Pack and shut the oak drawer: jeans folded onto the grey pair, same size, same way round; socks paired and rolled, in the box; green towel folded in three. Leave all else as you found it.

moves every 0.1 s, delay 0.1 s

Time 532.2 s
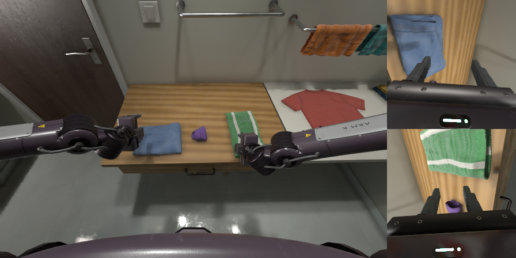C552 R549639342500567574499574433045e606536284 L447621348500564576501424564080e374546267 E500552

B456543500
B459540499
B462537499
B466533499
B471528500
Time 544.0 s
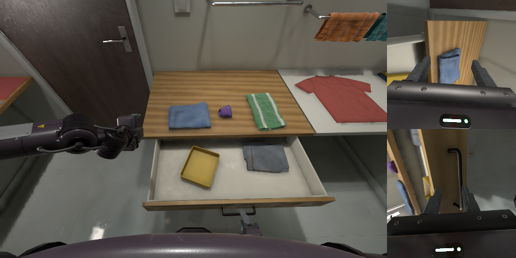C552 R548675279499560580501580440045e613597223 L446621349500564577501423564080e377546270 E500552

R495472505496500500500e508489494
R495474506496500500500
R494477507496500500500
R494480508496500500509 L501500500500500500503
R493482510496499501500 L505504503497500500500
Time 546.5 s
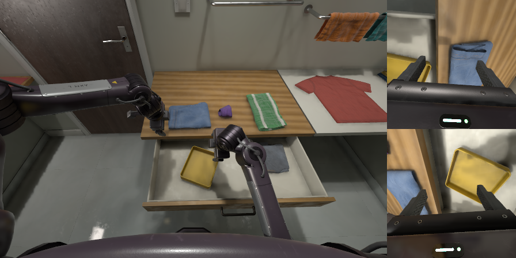C552 R522649345489592538502538407098e554624244 L467640369507593537498463593099e408548301 E500552

R491500531494500500505 L511509509494500499504
R491500532494500500500 L511508509493500499500
R491500531493500500500 L511507509493500499500
R491500531493500500500 L511508509493500499500
R491501531493500500505 L511508509493500499505
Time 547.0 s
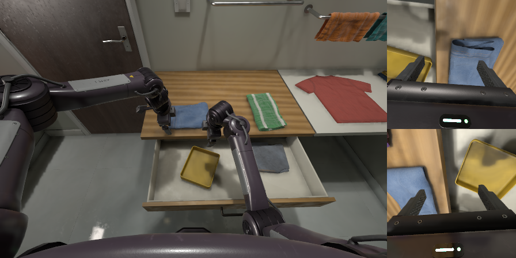C552 R517649363489596524502525403103e545617265 L473646375508597525498476597103e420552306 E500552

R492502532493500500500 L511508509493500499500
R492502532493500500500 L511509509493500499500
R492503532493500500500 L511508509493500500500
R493503528494500500500 L510507508494501500500
R497501515 L506503503
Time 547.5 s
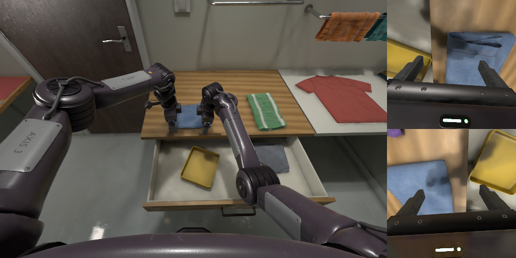C552 R512651380489599510502511401108e542600288 L479651380510599511498489599108e440557309 E500552

R500499503 L502499499500500499500
hold
hold
hold
hold
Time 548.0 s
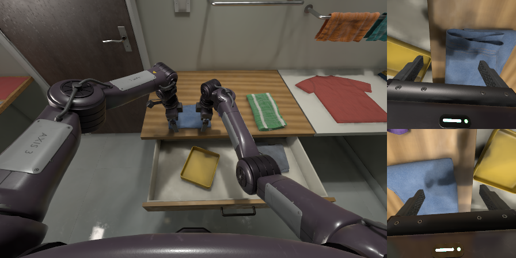C552 R512651381489599510502511401108e542598289 L479651381511599511498489599108e440557310 E500552

R501500500 L500500499
L499500498
hold
hold
hold
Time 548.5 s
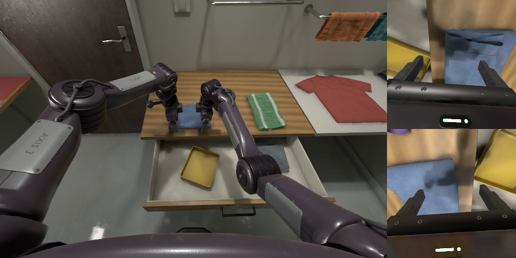C552 R512652382489599510502511401108e542598289 L479651381511599511498489599108e440557310 E500552

R501506500499500500500 L500507499
R501514500 L500514500499500500500
R501516500499500500500 L500516499
R501514500 L500513499499500500500
R500510499 L500511497
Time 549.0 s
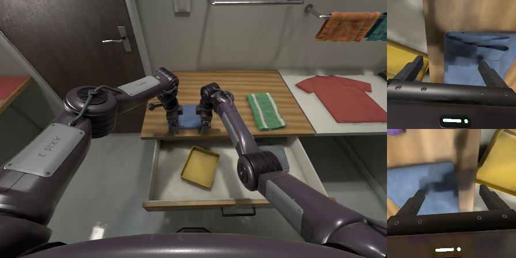C552 R512658382489599509502509400108e543596291 L479658381511599509498491600108e447562309 E500552

R500508498 L500508497
R501507497 L499507497
R501506498 L499506497
R500506498 L500505496
R500505498 L500505495
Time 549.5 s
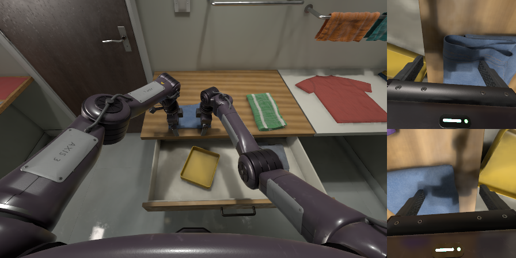C552 R512663383489599509502509400108e543595292 L479662382511599509498491600108e452566308 E500552

hold
hold
hold
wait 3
R500498497
hold
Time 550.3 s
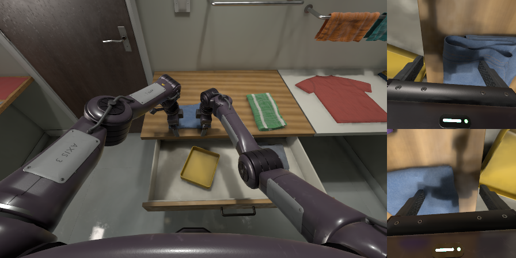C552 R512663383489599509502509400108e543596292 L479663382511599510498490600108e452566308 E500552

hold
hold
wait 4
R500499496 L499501492
R500500493 L499500489500500500500
R501500491501500500500 L499500488
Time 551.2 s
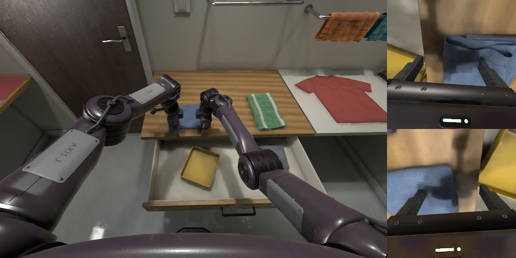C552 R512663382489599509502509400108e543597291 L479663382510599510498490599109e447565308 E500552

R501500491502500500500 L499501487501500500500
R501502491505500500500 L500503487504500501500
R501503491508500500500 L499504488507500501500
R501505491511501500500 L499506489511500500500
R501506491514501500500 L499507490514500500500e470501495
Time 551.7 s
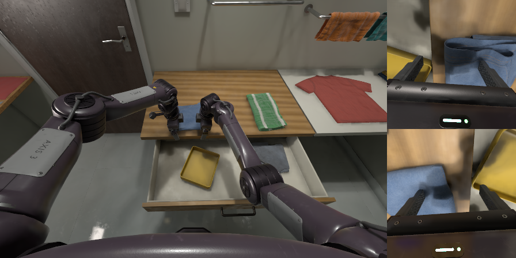C552 R512664378489598519502519402108e547608280 L479664377510598520498480598109e431564307 E500552

R501507491516500500500 L500507490515500500500
R501506491516500501495 L500505490515500500495
R501505492516500501500 L500505491516500500500
R500505492516500500500 L501505492516500500500
R500505493516500500495 L501504493516500500500
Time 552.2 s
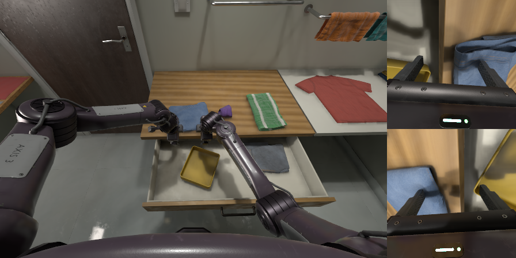C552 R512668374489588547502547412103e561617266 L479668373510588547498453588104e419566304 E500552

R500504494515500501500 L500503494516500501495
R500503494515500501494 L500503494515500501500
R500503494515500501500 L500503495515500500495
R501502495515499500495 L501502495515500500500
R501501495515500500500 L501501494516500500495
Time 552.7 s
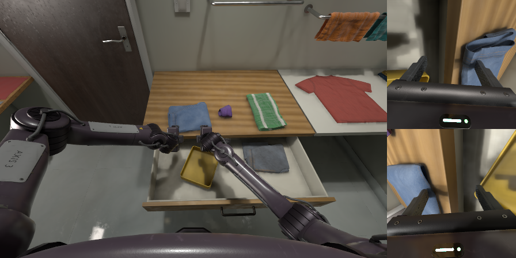C552 R512670371488571570501570429088e573618260 L479670370509571570499430571094e416569302 E500552

R500500495516500501495 L501501495516501500500e508510500
R500500495517500501500 L500501495516501500495e510514499
R501500496516500500495 L500500496517500500500e514515499
R500500496516500500500 L501499496516500500495e519518500
R500500496515500500497 L501499496515500500500e520519499
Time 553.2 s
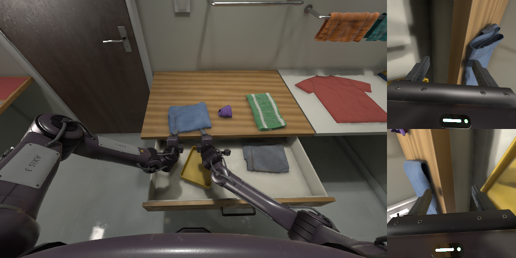C552 R512671369487547588501588453078e575619257 L479671368509547588499412547079e422576302 E500552

R500500495514500500494 L501498496515500500495e521520497
R500499496513500501500 L501498496513500500500e518524493
R500498496511500501500 L501498496512500500500e512526489
R499499497507500500500 Le506519491
hold
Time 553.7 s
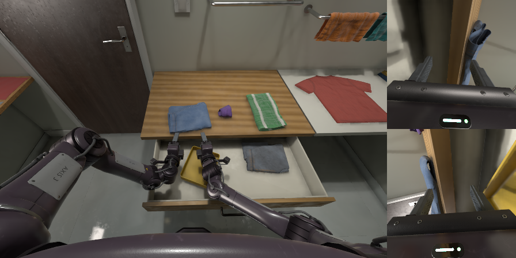C552 R512671367487525596500597475072e571620255 L479671366509525596500403525074e430587299 E500552

hold
R500499499 L500499499501500500500
L500499499
hold
hold
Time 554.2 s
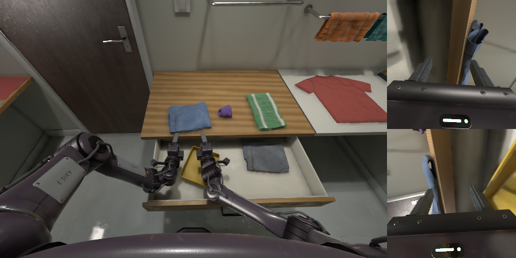C552 R512671367487524596501597476072e571620255 L479671366509524597500403524074e430588299 E500552

hold
R500500500
R500500501 L501498499
hold
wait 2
L500500502
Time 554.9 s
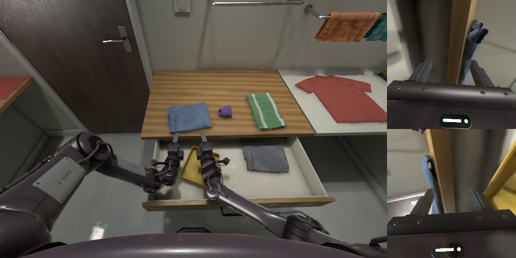C552 R512671367487524596501597476072e570620255 L480670366509524597500403524074e430588299 E500552

L499500505
L499500505e495506495
L499500505e494507494
L499500506e496505496
L500499506e497504497
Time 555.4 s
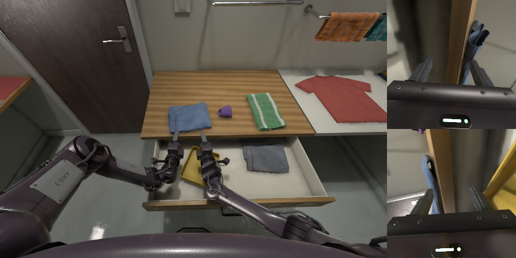C552 R512671367487524596501597476072e570620255 L479671370509524597500403524074e428590297 E500552

L501499506e497505496
L500499507e498504496
L499499507e498504496
L500499506e498504496
L500499507e499504497
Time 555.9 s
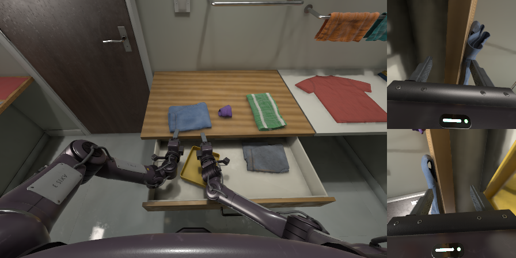C552 R512671367487524596501597476072e570620255 L479671374509524597500403524074e427592295 E500552

L500499507e499504496
L499499504
hold
hold
hold
R500495499499500500500 L501494498
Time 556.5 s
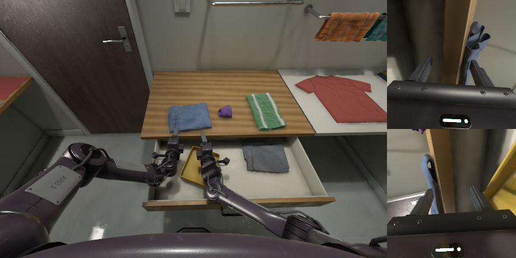C552 R512671367487524596501597476072e570620255 L479671376509524597500403524074e427593294 E500552

R500491499498500500500 L501489496499500500500e492496500
R501491499496500500500 L500489491497500500500e485498497
R501492499494500500503 L500493486496500500500e483499495
R500492500493500500500 L500495483493500500500
R500492500491500500507 L501496484490500499505
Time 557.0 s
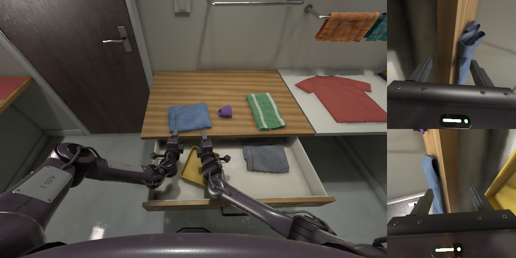C552 R512667367487532594500595467072e575619255 L479667370509531595500405531074e419590293 E500552

R500494501488500500500 L501494490488500499500
R500494501486500500507 L501494494486500500512
R501495501484500499500 L500493496483500500500
R500494501483500499507 L500493497482500499508
R500493502483500500500 L500493499482500499500
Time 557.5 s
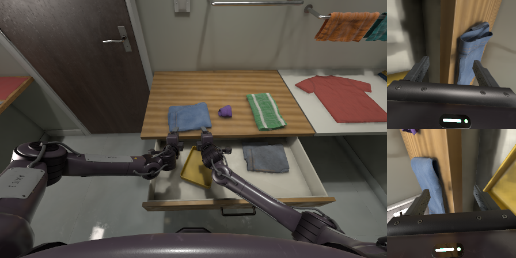C552 R512664368488557581501582443093e578617258 L480663367509556583498417556093e406585290 E500552

R500494503483500500508 L500494500482500500508
R500494504483500499500 L500494503482500500500
R500493505482500499504 L499494504481501500504
R500493506482500500500 L499494505481501500500
R500493507483500500503 L499494506482500500503e521498515
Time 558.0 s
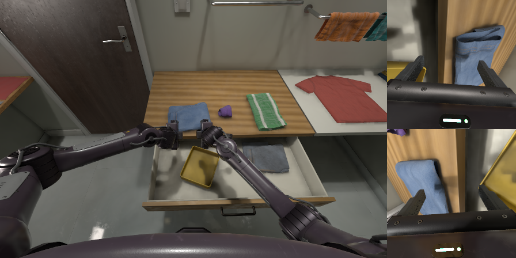C552 R512661371488580559501559419105e568618263 L479660370510580559498441580105e407587289 E500552

R500493508482500499500 L500493507482500500500
R500492510481499499500 L500493508482500500500
R500492512481499500500 L500493508481500500500
R499492512482500500500 L500492509482500500500
R499492511484500500500 L501493508484500500500
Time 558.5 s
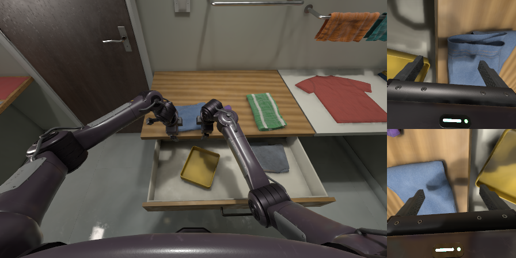C552 R512657377489596527502528404108e548610278 L479657375510595529497471596108e422582299 E500552

R500494509487500499500 L501495506487501500500
R500498507491500499500 L500499505491501500500
R500503505493500500500 L499503503494500501500
R500507504495500500500 L500507502496499501500
R501509502497500500500 L500510501497500500500
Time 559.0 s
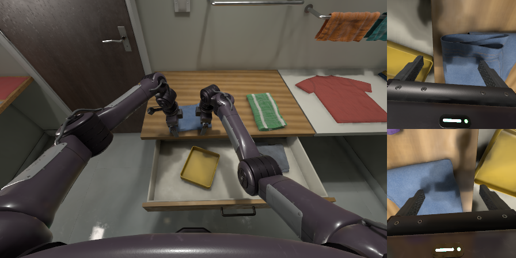C552 R511658382489599509502510401108e543597290 L479658378510599512498488599108e438575305 E500552

R502510500 L499510499
R501510499 L500508498
R501509498 L500508497
R501508498 L500507497
R501505498 L500504497
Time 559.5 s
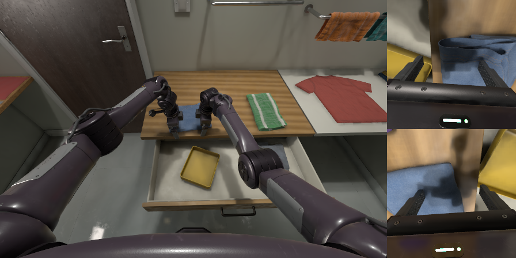C552 R512664382489599508503509400108e543595292 L479663379510599511498489599108e442576305 E500552

hold
L499501497
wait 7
R501501497 L499501496
R501502497498501500500 L499502496
R501502496
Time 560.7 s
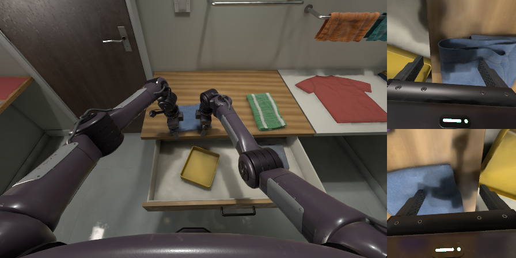C552 R512664383489599509503509400108e543595293 L479663379510599512498488599108e442576305 E500552

R501502495498500500500 L500502495
R501503494 L500502494
R501503493500500499500 L499502493
R501504491501500499500 L499503491500500500500
R501504488502500500500 L500503489501500500500
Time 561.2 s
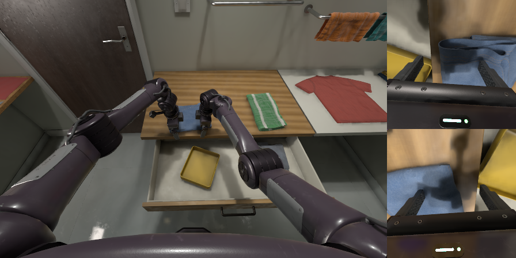C552 R511665382489599510502510401108e544598290 L479664378510599513498487599108e439578304 E500552

R502504486503500500500 L499503488502500500500
R502505485504501500500 L499504487503500500500
R502506485504501500500 L499504486504499500500
R501506485505500500500 L499504486503499500500
R501504489 L499503490502500500500
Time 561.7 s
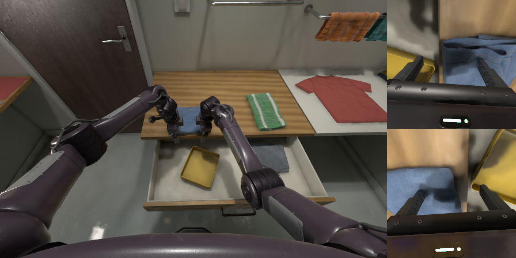C552 R512666376489597519502520402108e548609279 L480665373510597521498479598108e427583300 E500552

R501503494
hold
hold
hold
L500499501498499500500
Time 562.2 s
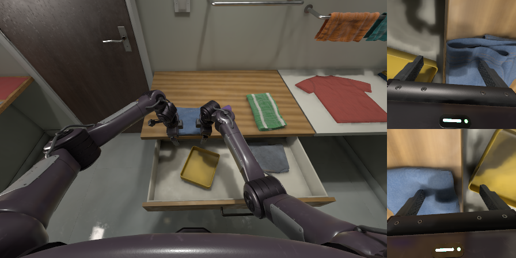C552 R512666375489597522502522402108e548610278 L479666372510597522498478598108e426584299 E500552

L500498505496500500500
L499498506496500500500
L500498507497499500500
L500498506497500500500
L499498506497500500500
